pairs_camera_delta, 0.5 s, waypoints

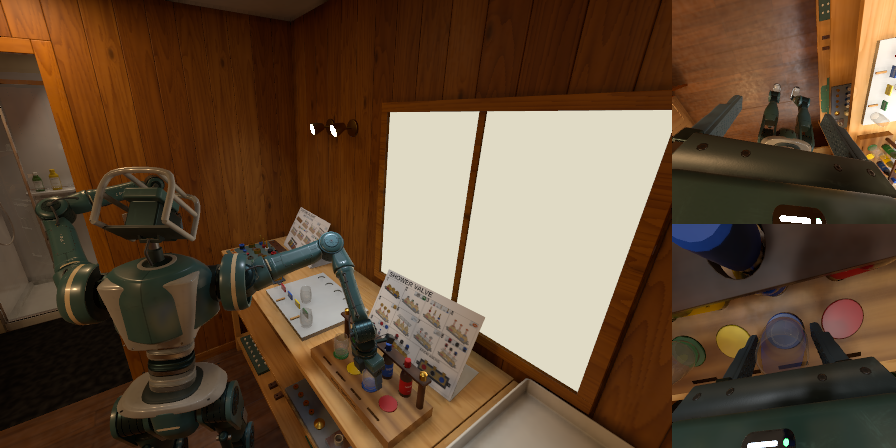R 115 508 1003, 15 89 43, 56 28 -78, 70. L -694 42 1228, 0 94 34, 99 -6 15, 110. Base. Camera 893, 0 -94 -34

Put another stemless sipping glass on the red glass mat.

R: position x=+0 y=-28 z=-10 rotation rx=+0.0 ry=+0.0 rz=+0.0 | L: position x=+0 y=+0 z=+0 | base forward=+0 left=+0 turn_left=+0.0
